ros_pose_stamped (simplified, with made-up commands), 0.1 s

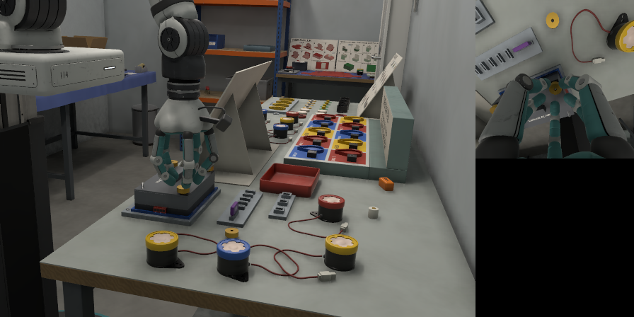R 454 -112 889, 1 0 -100, -98 -21 -1, 34, tips 0 -25 147, 24 -8 147, 15 20 147, -14 20 147, -24 -7 146. Base. Camera 761 -900 1168, -24 93 -28, 97 26 4
pose: {position: {x: 0.4542, y: -0.1121, z: 0.8890}, orientation: {x: -0.779, y: 0.627, z: -0.002, w: 0.002}}
gripper: {position: 0.0337}
thumb: {thumb_x: 0.0000, thumb_y: -0.0249, thumb_z: 0.1469}
index: {index_x: 0.0241, index_y: -0.0080, index_z: 0.1470}
middle: {middle_x: 0.0145, middle_y: 0.0202, middle_z: 0.1465}
ring: {ring_x: -0.0144, ring_y: 0.0203, ring_z: 0.1465}
little: {little_x: -0.0238, little_y: -0.0074, little_z: 0.1465}
base: {forward: 0.0000, left: 0.0000, turn_left: 0.000}

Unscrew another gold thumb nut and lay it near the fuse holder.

pose: {position: {x: 0.4547, y: -0.1126, z: 0.8721}, orientation: {x: -0.781, y: 0.625, z: -0.002, w: 0.002}}
gripper: {position: 0.0343}
thumb: {thumb_x: 0.0000, thumb_y: -0.0248, thumb_z: 0.1466}
index: {index_x: 0.0245, index_y: -0.0078, index_z: 0.1468}
middle: {middle_x: 0.0150, middle_y: 0.0195, middle_z: 0.1464}
ring: {ring_x: -0.0147, ring_y: 0.0205, ring_z: 0.1467}
little: {little_x: -0.0241, little_y: -0.0074, little_z: 0.1466}
